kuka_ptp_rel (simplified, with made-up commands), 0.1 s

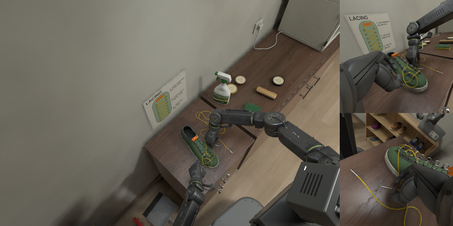R joints 65 18 -88 50 108 -73 -79, 523 -90 26, -14 -17 -97, -29 95 -13, 6, tips 14 26 91, 15 52 92, 6 37 62, -8 34 55, -18 33 50. L joints 34 60 -68 126 12 -27 81, 435 79 134, 10 -59 -80, -92 24 -30, 5, tips 15 -27 91, 15 -52 92, 5 -36 62, -8 -34 55, -18 -33 50. Torso joints 779. Base. Camera 193 322 1295, 46 -22 -86, -59 -80 -10

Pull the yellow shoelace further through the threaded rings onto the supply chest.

R: PTP_REL {A1 0.07, A2 -0.37, A3 -0.26, A4 -0.87, A5 0.77, A6 -0.39, A7 -0.76}
R: GRIP(6.7)
L: GRIP(5.1)
